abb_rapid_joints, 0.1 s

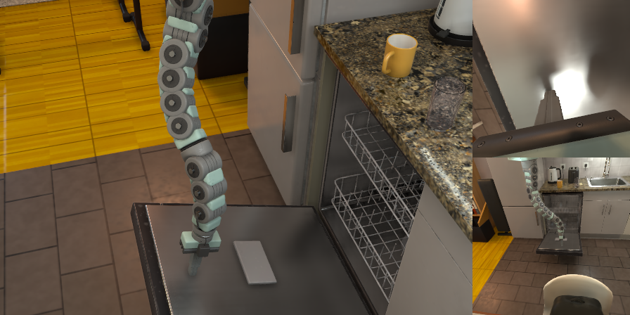R joints -94 -2 18 11 31 -17 31, 418 112 334, 22 -15 -96, -63 73 -26, 0. Torso joints 177. Base. Camera 1392 694 1811, -68 -30 -67, -41 91 0
MoveAbsJ [-93.9,-2.4,18.1,11.1,31.4,-17.3,31.2], vmax, fine, tool0;
g_MoveTo 0.0;
Set_torso [177.3];
Set_base [0.0,0.0,0.0];

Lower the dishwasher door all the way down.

MoveAbsJ [-93.1,-2.7,18.2,11.7,31.2,-17.6,31.7], vmax, fine, tool0;
Set_torso [152.1];
Set_base [0.2,-0.1,0.0];
